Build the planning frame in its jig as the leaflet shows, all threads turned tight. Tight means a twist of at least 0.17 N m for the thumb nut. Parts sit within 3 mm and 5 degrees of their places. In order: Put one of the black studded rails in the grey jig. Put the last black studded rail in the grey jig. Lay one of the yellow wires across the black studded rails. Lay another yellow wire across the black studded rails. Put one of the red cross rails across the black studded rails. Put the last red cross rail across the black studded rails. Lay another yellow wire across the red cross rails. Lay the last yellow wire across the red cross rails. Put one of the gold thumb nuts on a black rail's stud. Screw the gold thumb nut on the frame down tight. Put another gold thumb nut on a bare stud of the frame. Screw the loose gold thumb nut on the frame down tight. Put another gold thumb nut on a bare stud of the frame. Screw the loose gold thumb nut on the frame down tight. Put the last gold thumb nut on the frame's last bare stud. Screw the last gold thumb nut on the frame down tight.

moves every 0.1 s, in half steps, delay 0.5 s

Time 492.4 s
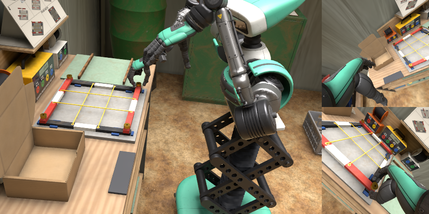C533 R492694594500600501402500481030t515524624i523569625m507569625r490540565l479540559e552624671 L515609473500600499600500506096t515512623i521394624m504394625r487393622l472396602e574627438

R498500500498420500500e477546492
R498502502500414500500
R498500500500402500500
R500500498500394500500
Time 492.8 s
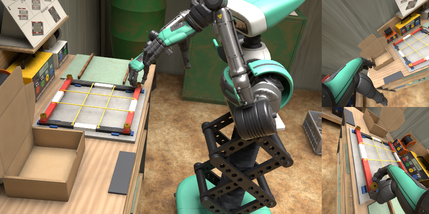C533 R492694594499600501432500426030t515524624i523569625m507569625r490540566l479540559e559629677 L515609473500600499600500506096t515512623i521394624m504394625r487393622l472396602e574627438

R500500498500392500500
R500500498500390500500e428506427
R500500498500390498500
R500498500502416500500
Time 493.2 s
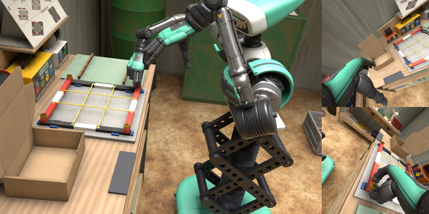C533 R491694594499600501488501401030t515524624i523569625m507569625r490541566l479540559e555636675 L515609473500600499600500506096t515512623i521394624m504394625r487393622l472396602e575627438

R500498500502460500500
hold
R500500502502498500500
R500500502
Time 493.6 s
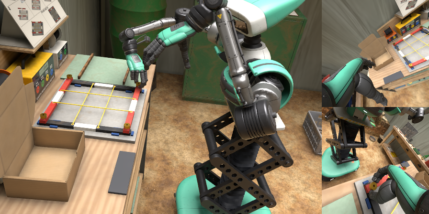C533 R491694594499600499564500423030t515524624i523569625m507569625r490541566l479540559e540639662 L515609473500600499600500507096t515512623i521394624m504394625r487393622l472396602e574627438

hold
R500500500500502500500t500505500i500496500m500495500
R498500500500504500500
R498500502500508500500i500496500m500495500e504492504
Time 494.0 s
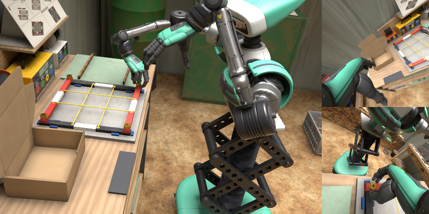C533 R491694594500600499583500444030t515524624i523569625m507569625r490541566l479540559e534640654 L515609473500600499600500506096t515512623i521394624m504394625r487393622l472396602e574627438

R500498502500514500500t500504500i500496500m500496500
R500498500500538502500t501506499m500497499
R500502500500574502500t502519494i499491497m499492496r500500497l500500498
R500500502500600500500t503522492i499491497m499491496e559494572
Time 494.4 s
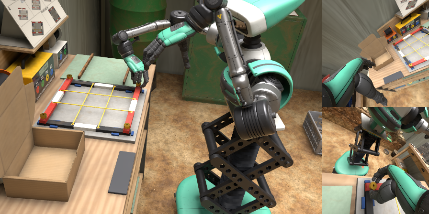C533 R491694594500600499583500444025t515527624i523567625m507567625r490541566l479540559e534640654 L515609473500600499600500506096t515512623i521394624m504394625r487393622l472396602e574627438

R502500502500608500500t504522492i498489496m499491496r500500497l501500497
R504498500498608500500t505522492i498488496m500491497r500500497
R504498500498608500500t505523491i498487496m500490496l501501498
R504498500498602500500r500500497l500500498e557482540
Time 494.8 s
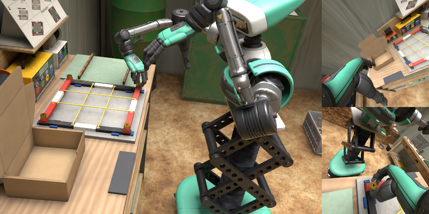C533 R491694594499600500568501427018t515530624i524564625m507562625r490541566l479540559e536639657 L515609473500600499600500506096t515512623i521394624m504394625r487393622l472396602e575627438

R504498498498590502500t505521493i498489497m500492497r500500497l500500498
R504498498500584502500t505517494i498490497m500493497l500500498
R504500496500582500500t505515495i498492498m500494498r500501497l500501498
R502500496500582500500t505513496i499493498m499495498l500501498
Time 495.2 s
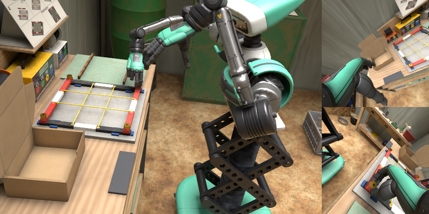C533 R491695594500600500496500400014t513533623i524563625m506560624r490540562l479540556e550638671 L515609473500600499600500506096t515512623i521394624m504394625r487393622l472396602e575627438

R502498496500582500500t505511497i499494498m499497499
R502498496502588502500i499495498r499501499l500501499
R500500496502596502500m500497499
R500498494500604502500t504513496i499494498r499501499e430486443
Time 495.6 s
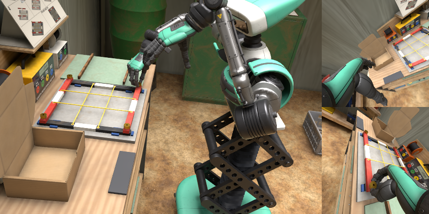C533 R491695595500600500434500425015t513532624i524563625m507560624r491540559l479540553e559635678 L515609473500600499600500506096t515512623i521394624m504394625r487393622l472396602e575627438

R498498494500608500500t505516495i499492498m500495498r500501499
R498498494502610500500t505517495m500494498e420484418
R498498494502610500500
R496498494504610500500t506517495r500501500e435492408
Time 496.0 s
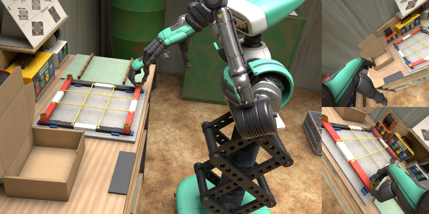C533 R491695595500600500402500479016t514531624i524563625m506560624r490542556l478541551e557634676 L515609473500600499600500506096t515512623i521394624m504394625r487393622l472396602e575627438

R496498494502610500500t506516496m500495498e449468407
R496498494502610500500t506514496i499493498e463442404
R496498496502608500500t506513496m500496498e475440412
R494498496502574500500t506511497i499494498e488462441 Le504498500
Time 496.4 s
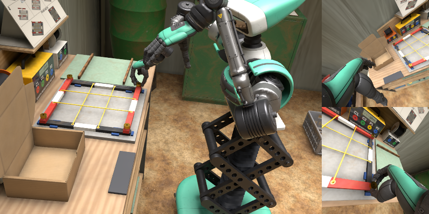C533 R492695594500600499417501556015t513531624i524563625m506560624r490543556l478542551e542631663 L515609473500600499600500506096t515512623i521394624m504394625r487393622l472396602e574627438

R494498498502530500500t506510497
hold
Rt505511497i498491498
R500500500t505513496i498491497m500494498
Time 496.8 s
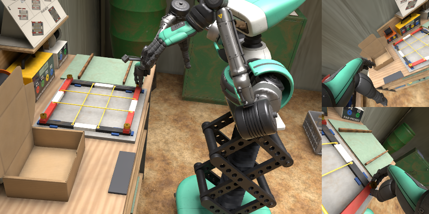C533 R492695594500600499484501599015t513532624i524563625m506561625r490543556l478542551e531625644 L515609473500600499600500506096t515512623i521394624m504394625r487393622l472396602e575627438

hold
hold
hold
R500500500
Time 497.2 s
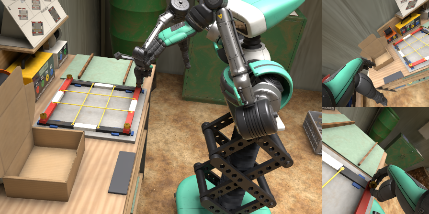C533 R492695594500600500507500600016t514532624i524564625m506561624r490543556l478542551e529620637 L515609473500600499600500507096t515512623i521394624m504394625r487393622l472396602e575627438

hold
hold
hold
Rt502514496
R500500500
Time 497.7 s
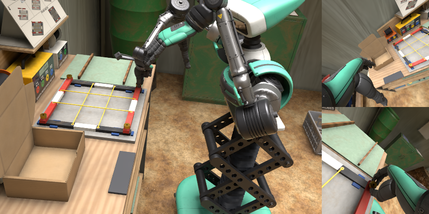C533 R492695594500600500507500600015t515532624i523564625m506560624r490543556l478542551e530620637 L515609473500600499600500506096t515512623i521394624m504394625r487393622l472396602e575627438

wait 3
R496498500t501509498i500494499m500497499
R494498498500498500500t500502500i500499500m500499500
R494498498500494502500t500499500i500501500m500501500
R496498498500490502500t501499500i500501500m500501500
R498498500500480500500t501498500i500502500m500502500
R498500500500464500500t501498500i500502500
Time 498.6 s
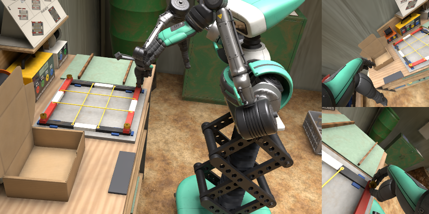C533 R492695594500600500506500600015t516532624i523564625m506560624r490543556l478542551e530620637 L515609473500600499600500506096t515512623i521394624m504394625r487393622l472396602e575627438

R500500500500432500500t500495500i500504500m500506500r500499502l500499501
R502498502500404500500i500503500m501507500r500500504l500500503e532476554
R502498502500390500500i500501500m501506500r500499505l500499504
R504498502500388500500t500498500m501502500r500499503
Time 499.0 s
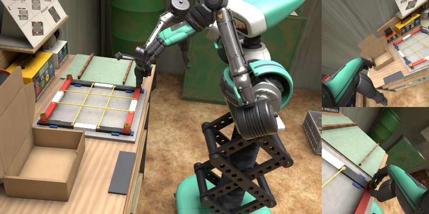C533 R492694594500600500500500600019t515530624i523566626m505562625r490543556l478542551e530620637 L515609473500600499600500506096t515512623i521394624m504394625r487393622l472396602e575627438

R504500502500390500500r500497504l501498505e559508590
R502500502498390500500m500499500r500498504l501498503e567532595
R500500502498388500500r500499504l501499503
R500500504500390500500
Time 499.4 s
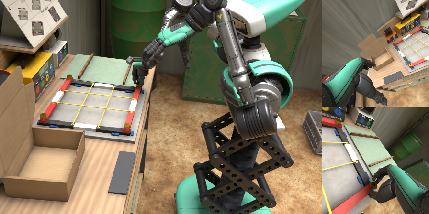C533 R491694594500600500447499585029t515526624i523570626m506569625r490543559l478541553e534617644 L515609473500600499600500506096t515512623i521394624m504394625r487393622l472396602e575627438

R500500504500402500500i501500500r500500502l500500501
R498500502498412498500
R498500502498418498500e525512518
R496500502498422500500
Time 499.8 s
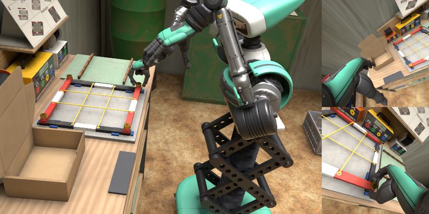C533 R492694594500600500401500517030t515524624i523570626m507570625r490540564l479539558e546619663 L515609473500600499600500506096t515512623i521394624m504394625r487393622l472396602e575627438

R496498502498424500500e499536508
R496500502500420498500e486552501 Le496504500
R498502502500414498500e473546490
R498498500498408500500
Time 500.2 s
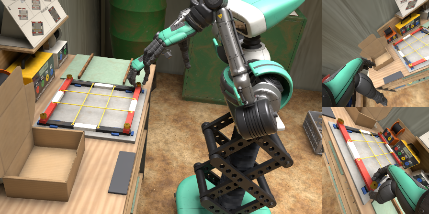C533 R492694594500600501415501447030t515524624i524570626m506570625r490540566l479539559e558627676 L515609473500600499600500506096t515512623i521394624m504394625r487393622l472396602e575627438

R500502500498400500500
R500500498498392500500
R498500496500388500500
R498498498500400500500
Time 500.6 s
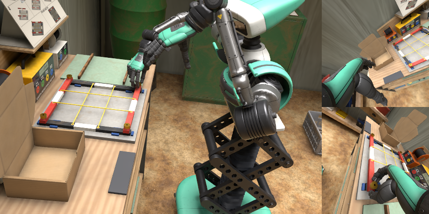C533 R491694595500600501459501409030t515524624i524570626m506570625r490540566l479539559e558633677 L515609473500600499600500506096t515512623i521394624m504394625r487393622l472396602e574627438

R500498498500442500500
hold
hold
R500500502502500500500
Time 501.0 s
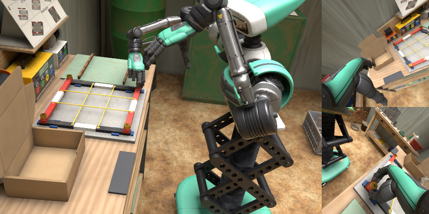C533 R491694595499600500533500406030t515524624i524570626m506570625r490540566l479539559e547638669 L515609473500600499600500506096t515512623i521394624m504394625r487393622l472396602e575627438

R500500502e500490500
hold
hold
hold
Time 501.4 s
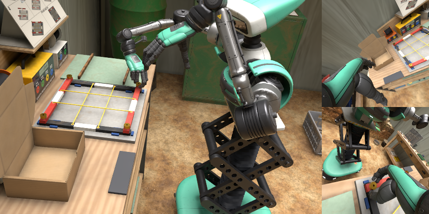C533 R491694594500600499564500424030t515524624i524570626m506570625r490540566l479539559e539640660 L515609473500600499600500506096t515512623i521394624m504394625r487393622l472396602e575627438

hold
hold
hold
hold
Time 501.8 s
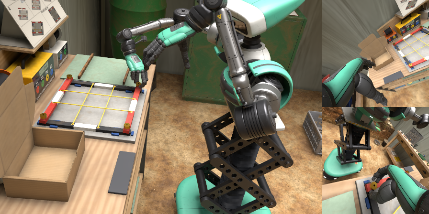C533 R491694594500600500565500424030t515524624i524570626m506570625r490540566l479539559e538639660 L515609473500600499600500507096t515512623i521394624m504394625r487393622l472396602e574627438

R500500500500502500500t500504500i500495500m500496500
R500500500500504500500t500505500i500494500m500495500
R502500500500510500500i500494500m500495500
R502500502500522500500t500504500i500496500m500495500
R500500502500554500500t500507498i499496499m500497499r500500499
R502500502500586500500t502520493i498490496m499492496r500500497l500501498
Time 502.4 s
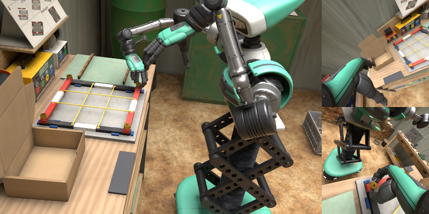C533 R491694594500600500564500423030t515524624i524569626m506570625r490540566l479539559e538639660 L515609473500600499600500506096t515512623i521394624m504394625r487393622l472396602e574627438

R502500502500602502500t504530488i497485494m499487493l501500497e569490563
R502498502500604502500t504525490i498487495m499488494r500500497l501501497
R502498500498598500500t504525491i498486495m500487495r500500497l501501498
R502498500498592500500t504524491r500500497l500500498
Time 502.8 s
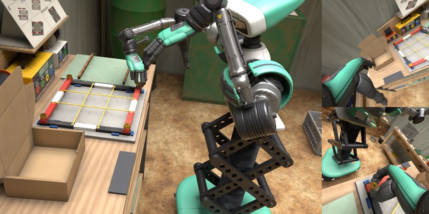C533 R491694594500600500553500415020t515529625i524563626m506564626r490540566l479539559e540639662 L515609473500600499600500506096t515512623i521394624m504394625r487393622l472396602e574627438

R502498500500588502500t504523491m500488495r500500497l500500498e534484520
R502498500500584502500t504521492i497488496m499489495r500500497l500500498
R502498500500584500500t504518494i498489497m499490496l500501498
R502498500500588500500t504516495i498490497m500491496r500501498l500501498
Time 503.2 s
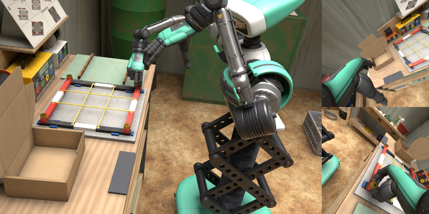C533 R491695595500600501482501402016t514532623i524563625m506563624r490540563l479540556e553638674 L515609473500600499600500507096t515512623i521394624m504394625r487393622l472396602e574627438

R500498500502590502500t504514496m500491497l500501498
R500498500502596502500t503513496i498490497m500492497r500501498
R502498500502602500500i498491497m500493497r499501499l500501499
R502498500502606500500t502513496r499501499e423478431
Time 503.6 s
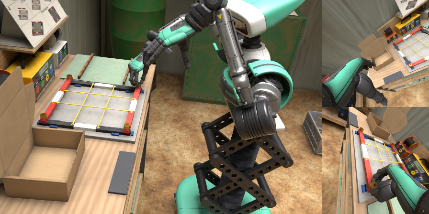C533 R492695594500600500426500432016t514532624i524563625m506564625r490540559l479540554e560635678 L515609473500600499600500506096t515512623i521394624m504394625r487393622l472396602e574627438

R500498500502606500500r499501499
R500498500502606500500t502514496i498490497r500502499
R500498500502606500500t502516495m499493497e436498414
R500498498502604500500m499492497e447474412
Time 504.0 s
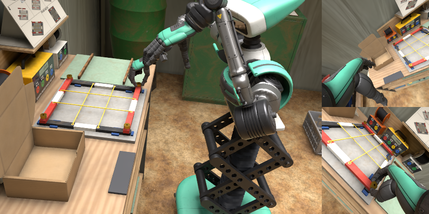C533 R492695594500600500400500495017t515531624i524563625m506563625r490541557l478541552e554634675 L515609473500600499600500506096t515512623i521394624m504394625r487393622l472396602e574627438

R500498500502604500500e462450413 Le504494500
R502498500502604500500e474438414
R502496500500602500500t502517495m500493497e484446425 Le502498500
R500496500500570500500
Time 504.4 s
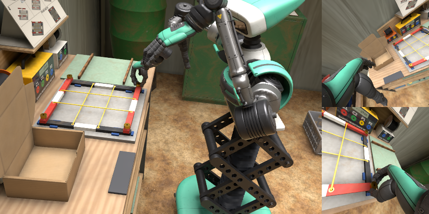C533 R492695594500600499426500568017t515531624i524563625m507563625r490542556l478542551e539632660 L515609473500600499600500507096t515512623i521394624m504394625r487393622l472396602e574627438

R500496502500528500500e497494484
Rt503515495m500493497
Rt502511497i499493498m500495498
R502498500t502509498i499495499m500496499
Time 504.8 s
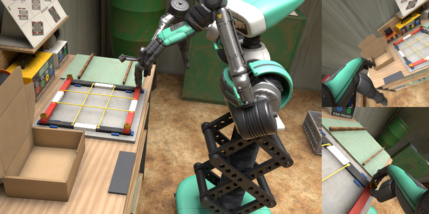C533 R492695594499600500495500600017t515531624i524563625m506562625r490543556l478542551e530623642 L515609473500600499600500507096t515512623i521394624m504394625r487393622l472396602e575626438

Rt501504499i500498499m500498499
R502498500500496500500t499500500i499500500m500500499
R502498500500494500500t500499500i500501500m500501500
R500498500500492500500t500499500i500502500m500502500
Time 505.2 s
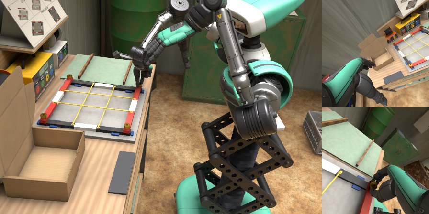C533 R491695594499600500517500599017t515530624i524562625m506563625r490543556l478542551e529620636 L515609473500600499600500506096t515512623i521394624m504394625r487393622l472396602e575627438

R500498500500482500500t500498500i500502500m500503500
R502498500500468500500t500496500i500505500m500505500
R502500500500440500500r500499502l500500503e516480525
R500500502500412500500r500498506l501498505
R500498502500398500500r500499504l501498506
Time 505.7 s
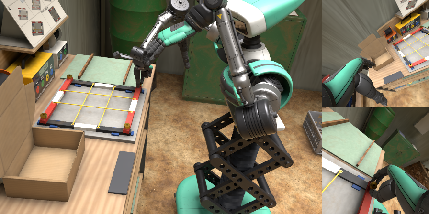C533 R492695594499600500515500599020t515529624i524564626m506564625r490543556l478542551e529620636 L515609473500600499600500506096t515512623i521394624m504394625r487393622l472396602e575627438

R502500502500394500500r500497504l500499503e541486569
R502498502500394500500r500498504l500500502
R502500500500394500500l500500502e557518594
R502500500500394500500
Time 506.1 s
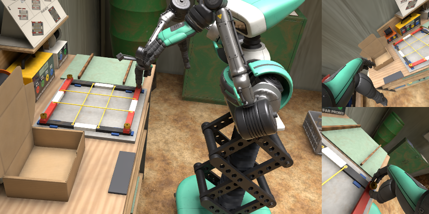C533 R491695594499600500488500599028t515525624i524568626m506568625r490543556l478542552e531618639 L515609473500600499600500506096t515512623i521394624m504394625r487393622l472396602e575627438

R500500502500394500500r500501501e569560595
R500498504498396500500r500501501l500499501
R498500506498400500500r500501501
R498498502498408500500l501499501
